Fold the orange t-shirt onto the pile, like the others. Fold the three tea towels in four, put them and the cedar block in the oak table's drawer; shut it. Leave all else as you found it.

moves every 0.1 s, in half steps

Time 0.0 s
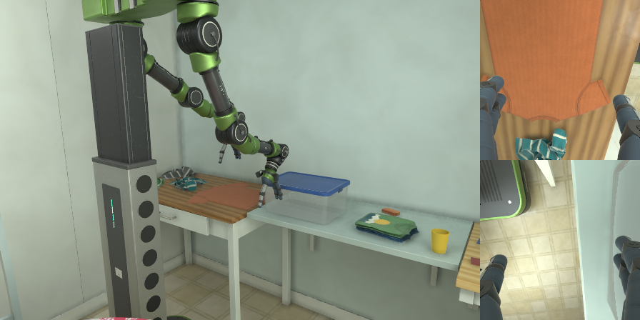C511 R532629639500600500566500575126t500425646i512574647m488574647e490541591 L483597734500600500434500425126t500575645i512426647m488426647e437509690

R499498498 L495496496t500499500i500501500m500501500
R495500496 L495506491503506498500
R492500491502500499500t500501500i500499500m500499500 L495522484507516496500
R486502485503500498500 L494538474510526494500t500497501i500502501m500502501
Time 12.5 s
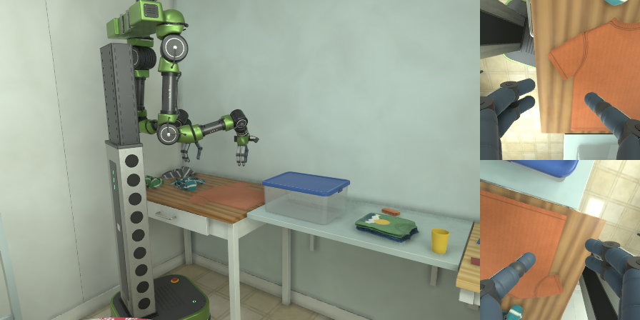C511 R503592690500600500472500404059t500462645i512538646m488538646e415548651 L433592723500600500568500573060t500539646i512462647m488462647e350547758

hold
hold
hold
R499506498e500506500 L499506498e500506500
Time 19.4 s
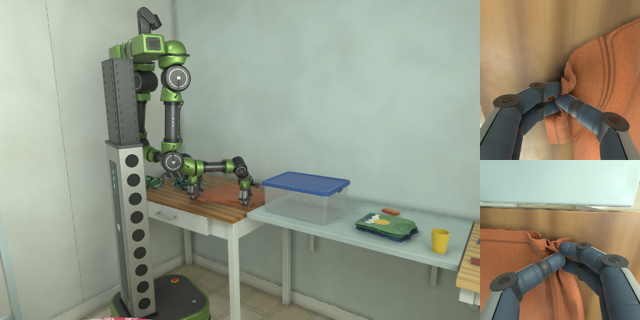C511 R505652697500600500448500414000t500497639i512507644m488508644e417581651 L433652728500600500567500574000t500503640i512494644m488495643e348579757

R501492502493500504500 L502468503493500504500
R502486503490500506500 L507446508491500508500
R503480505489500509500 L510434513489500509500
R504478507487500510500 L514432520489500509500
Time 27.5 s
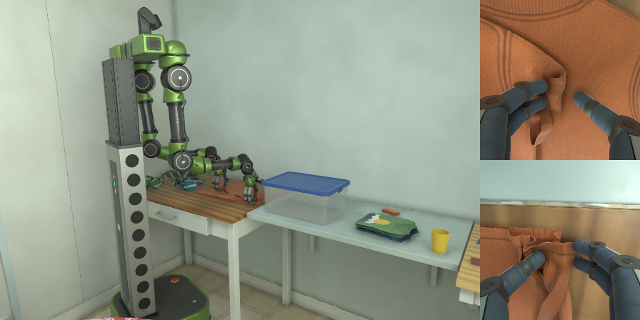C511 R513650708501600502449502414034t500473645i512523647m488523647e426581654 L468649770501600502567498574032t500525646i512476647m488476647e370581747

R516496523515500486500t500501500i500502500 L520498521516500488500t500501500i500499500m500499500
R517496525515500486500i500501500m500501500 L523498523518500487500
R517496525516500488500 L523498523515500486500
R519498524513500490500 L522498524513500490500
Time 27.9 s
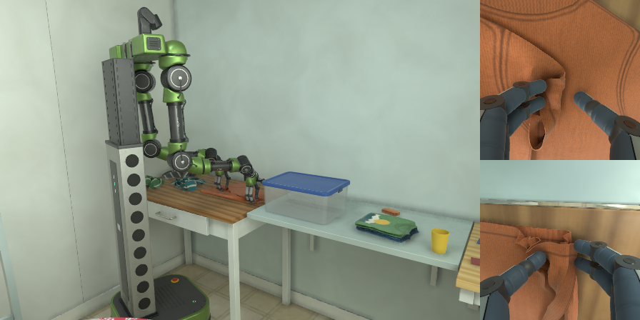C511 R516649712509599511449514415034t500474645i512525647m488525647e426581654 L472649774508599511567486573033t500526646i512475647m488475647e370581747

R519498524 L522498524508500493500
R519498524504500495500 L523498526
R517498525 L525498527503500498500
R517498525503500498500 L524498528503500498500i500499500
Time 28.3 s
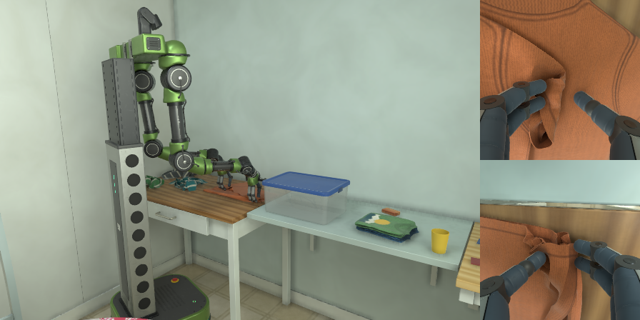C511 R519649716512598514450518416034t500474645i512525647m488525647e428581655 L476649778511598514566482573034t500526646i512475647m488475647e373581747

R518496522 L523498526m500500499
R518496522503500498500 L519498524502500496500
R515496521 L518498522
R514492520500500500500 L515494521500500500500
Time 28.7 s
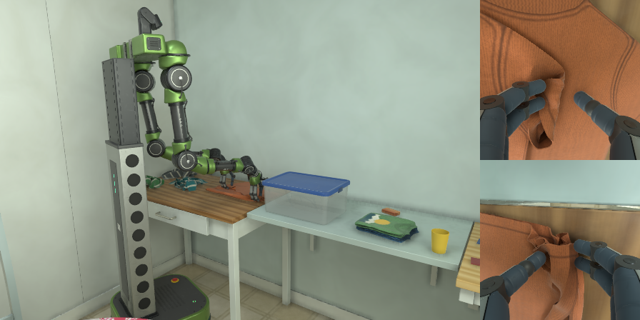C511 R522649720512598516450520416034t500474645i512525647m488525647e431581657 L479649782512598515566480572034t500526646i512474647m488475646e377581748

R514486520495502503500 L515488521497500502500i500501500
R513480518493500504500 L514478520494500506500
R513472518492500507500 L511472519492500507500m500500501
R512462516492500507500 L509462518492500507500
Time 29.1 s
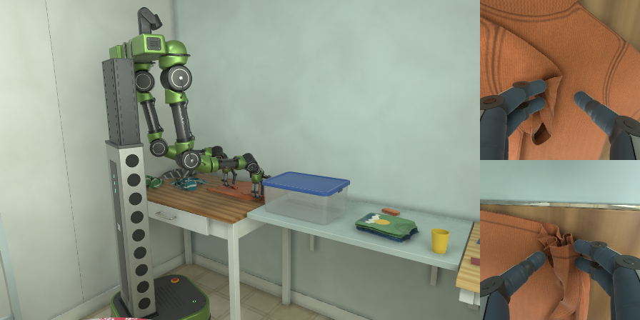C511 R525647723510599513449516415034t500474645i512525647m488525647e435581659 L482646785510599513567484573034t500526646i512475647m488475646e381580749

R511454514492500507500 L509456518491500505500
R511448514491500505500 L504450519491500505500
R510448513491500505500 L503450517491500505500
R505462509 L502462511
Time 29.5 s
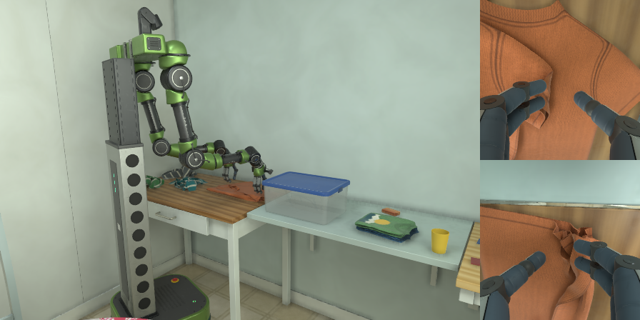C511 R527639725507599508449511415034t500474645i512525647m488525647e439580662 L483639788507599508567489573034t500526646i512475647m488475647e383579751

R502478503 L501478506498500504500
L498492501
hold
hold
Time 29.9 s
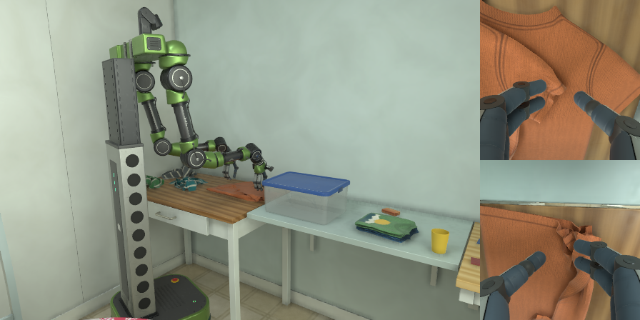C511 R527636726506600507449509415034t500474645i512525647m488525647e441580663 L483636789505600507567491574034t500526646i512475647m488475647e384579751

hold
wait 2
R487502487498500501500t500502500i500498500m500498500 L473502481498498501500t500501500i500499500
R476504475498500504500t500507498i500494498m500494498 L446504465497498502500t500502500m500499500
R466508462496500505500t500504499i500496499m500496499 L426508451495498503500
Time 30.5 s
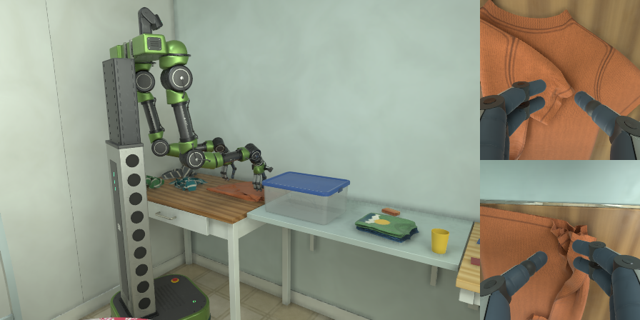C511 R525637724505600506449508415027t500478645i512522646m488522646e439580662 L479637786504600506567493574035t500527646i512475647m488474647e381580750

R463510462496500505500t500513496i500489497m500489497 L424508450i500498500
R467512464495500503500t500502500i500498500m500499500 L430512453495500503500m500499500
R472514468495500503500t500511497i500491498m500492498 L438514458495500503500t500501500m500499500
R477516474495500503500t500499501i500500501m500500501 L448516464493498504500
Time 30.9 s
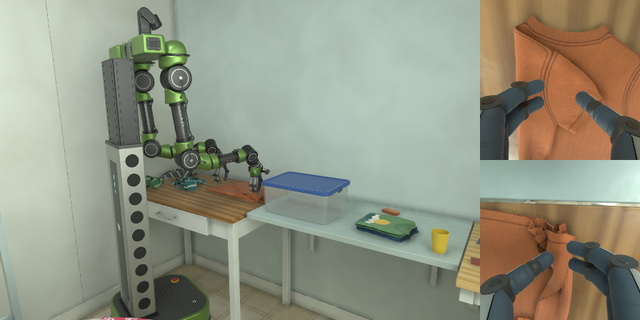C511 R520639718503600504448504415012t500486643i512515645m488516644e435581659 L467639778503600503567496574038t500528646i512473647m488473647e370581747

R479518477495500503500t500507498i500494499m500494499 L456516470496498505500t500501500i500499500m500498500
R485518483495500503500t500497502i500501501m500502501 L468516477496498505500
R488518488495500503500t500495503i500504502m500503502 L476518484496500505500
R493520492i500505502 L486520492
